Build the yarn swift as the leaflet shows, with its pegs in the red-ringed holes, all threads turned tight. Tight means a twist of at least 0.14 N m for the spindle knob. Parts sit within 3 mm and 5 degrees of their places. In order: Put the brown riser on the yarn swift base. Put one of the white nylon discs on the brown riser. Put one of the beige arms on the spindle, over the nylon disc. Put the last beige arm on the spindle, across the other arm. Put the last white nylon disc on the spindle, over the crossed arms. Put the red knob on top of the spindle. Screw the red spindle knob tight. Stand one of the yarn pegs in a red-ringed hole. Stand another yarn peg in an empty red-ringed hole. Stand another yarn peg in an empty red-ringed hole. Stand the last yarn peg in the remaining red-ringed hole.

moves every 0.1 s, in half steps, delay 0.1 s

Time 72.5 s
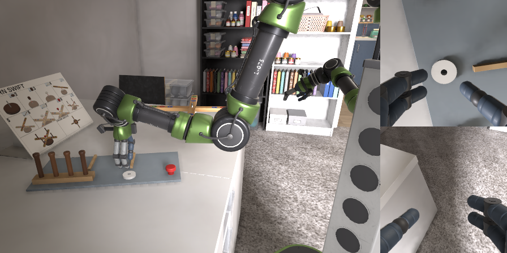C522 R628591569482571569597500525059t500461645i512537646m488537646e653572451 L449610449500600500515500599040t500529645i512472647m488472647e530569418

hold
L503498501
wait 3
L504520499
L506540498
L506556498
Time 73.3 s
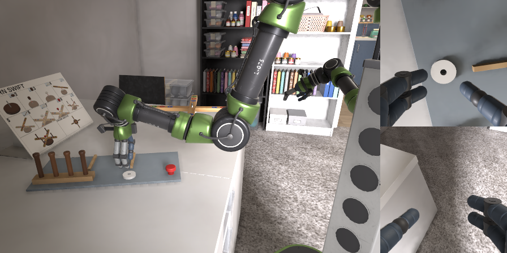C522 R628591569482571569597500525059t500461645i512537646m488537646e653572451 L449610450500600500515500599040t500529645i512472647m488472647e531569418

L504556499
L501540497
hold
hold
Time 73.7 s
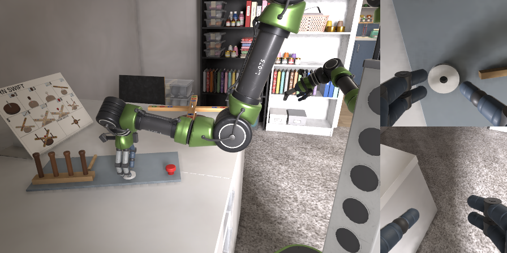C522 R628591569482571569597500525059t500461645i512537646m488537646e653572451 L450619450500600500515500599040t500529645i512472647m488472647e532570418

Lt500496500i500505500m500504500
L502500499t500489500i500512500m500512500
Lt500489500i500512500m500512500
Lt500489500i500512500m500512500
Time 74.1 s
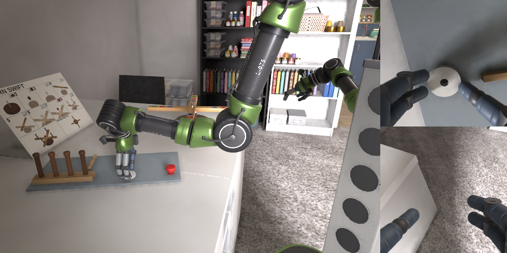C522 R628591569482571569597500525059t500461645i512537646m488537646e653572451 L449620449500600500515500599033t500525645i512476647m488476647e532570418

Lt500498499i500503499m500502499
Lt500492497i500507497m500506497
Lt500486494i500511495m500510495
Lt500485494m500511496
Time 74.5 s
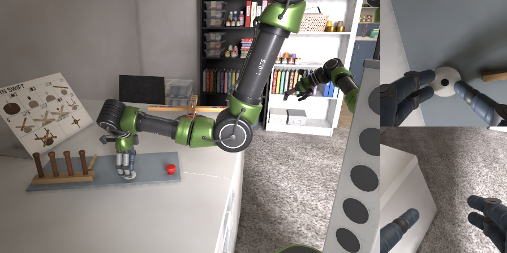C522 R628591569482571569597500525059t500461645i512537646m488537646e653572451 L449620449499600500515500599024t500521646i512481647m488481647e532570418

hold
hold
L503476501
L505454507
L515438531
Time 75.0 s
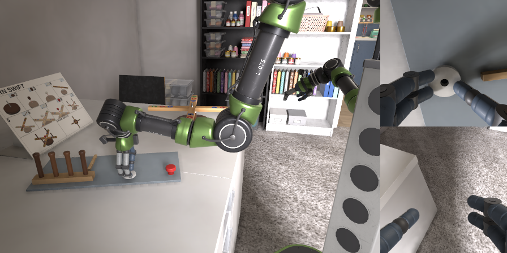C522 R628591569482571569597500525059t500461645i512537646m488537646e653572451 L450619450500600500515500599024t500521645i512481647m488480647e532570418

L529434558500502500500
L543436587
L552438605500504500500
L557440616502504499500
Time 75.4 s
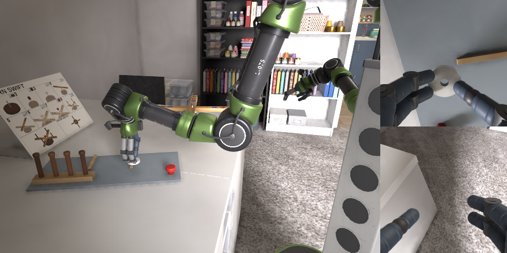C522 R628591569482571569597500525059t500461645i512537646m488537646e653572451 L454609458499600500515500599024t500521645i512481647m488480647e533570420

L561440621502504499500
L561442621502504499500
L561442621502504499500
L559442621502504499500
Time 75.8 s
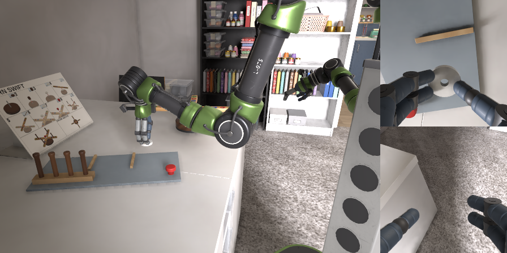C522 R628591569482571569597500525059t500461645i512537646m488537646e653572451 L463600477499600500518500598024t500521645i512481647m488480647e535570424

L560442623502506499500
L561446625
L563454626502506499500
L563462626
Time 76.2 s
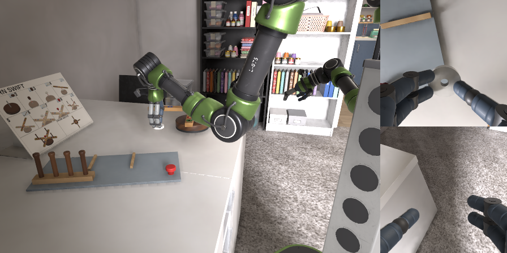C522 R628591569482571569597500525059t500461645i512537646m488537646e653572451 L472592496500600500520500598024t500521645i512481647m488480647e534569430

L564470628502504499500
L565480630502504499500
L565488632502504499500
L565492632502504499500
